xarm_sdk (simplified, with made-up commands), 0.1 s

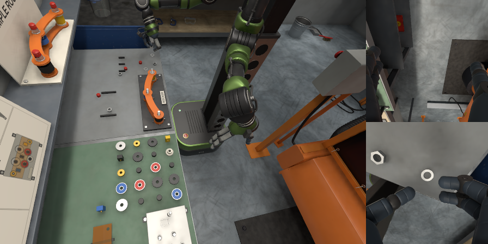R 387 -147 44, -1 0 -100, 53 -85 0, 30, tips 0 -24 129, 12 23 130, -12 23 131. L 161 540 130, 3 8 -100, -100 7 -2, 126, tips 0 75 145, 12 -74 147, -12 -74 147. Base. Camera 465 762 702, -21 -50 -84, -97 20 12
right.set_servo_cartesian([386.6, -146.9, 43.6, -179.8, 0.3, 31.7])
right.set_gripper_position(205)
right.move_thumb(0.0, -24.4, 129.0)
right.move_index(11.5, 23.1, 130.4)
right.move_middle(-11.5, 23.2, 130.7)
left.set_servo_cartesian([161.4, 540.3, 130.4, -178.8, 4.9, -94.1])
left.set_gripper_position(850)
left.move_thumb(0.0, 75.2, 145.4)
left.move_index(11.5, -74.1, 146.5)
left.move_middle(-11.5, -74.1, 146.5)
base.move(0.0, 0.0, 0.0)

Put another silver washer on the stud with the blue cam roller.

right.set_servo_cartesian([386.6, -146.5, 18.1, -179.8, 0.3, 31.7])
right.set_gripper_position(207)
right.move_thumb(0.0, -24.4, 128.9)
right.move_index(11.5, 23.2, 130.3)
right.move_middle(-11.5, 23.6, 130.6)
left.set_servo_cartesian([161.2, 540.0, 130.6, -178.8, 4.9, -94.1])
base.move(0.0, -0.2, 0.0)
